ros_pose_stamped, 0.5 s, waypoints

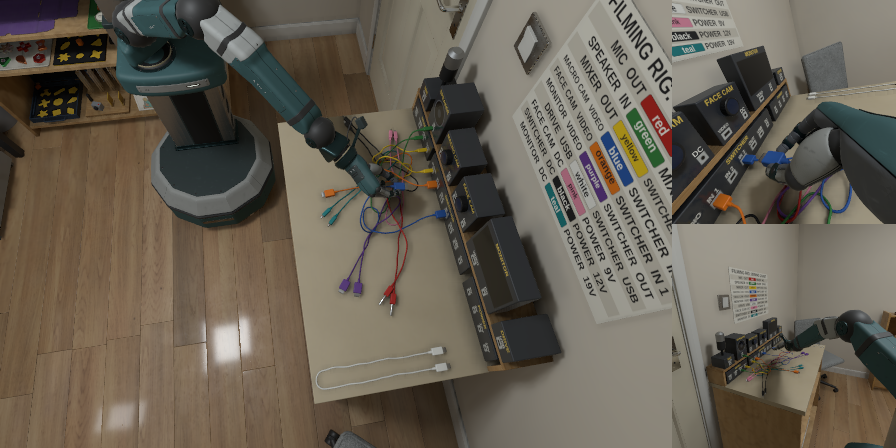R 603 616 116, 4 84 -54, 100 -3 1, 7, tips 16 32 124, 15 62 125, 6 45 62. Base. Camera 1033 355 996, -37 10 -92, 17 99 4
pose: {position: {x: 0.6028, y: 0.6161, z: 0.1155}, orientation: {x: -0.628, y: -0.611, z: -0.350, w: 0.331}}
gripper: {position: 0.0071}
thumb: {thumb_x: 0.0156, thumb_y: 0.0315, thumb_z: 0.1240}
index: {index_x: 0.0153, index_y: 0.0623, index_z: 0.1251}
middle: {middle_x: 0.0064, middle_y: 0.0449, middle_z: 0.0621}
base: {forward: 0.0000, left: 0.0000, turn_left: 0.000}

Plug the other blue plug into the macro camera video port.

pose: {position: {x: 0.5262, y: 0.6934, z: 0.1164}, orientation: {x: -0.582, y: -0.650, z: -0.335, w: 0.355}}
gripper: {position: 0.0000}
thumb: {thumb_x: 0.0166, thumb_y: 0.0448, thumb_z: 0.1200}
index: {index_x: 0.0173, index_y: 0.0492, index_z: 0.1211}
middle: {middle_x: 0.0063, middle_y: 0.0451, middle_z: 0.0630}
base: {forward: -0.0001, left: 0.0000, turn_left: 0.000}
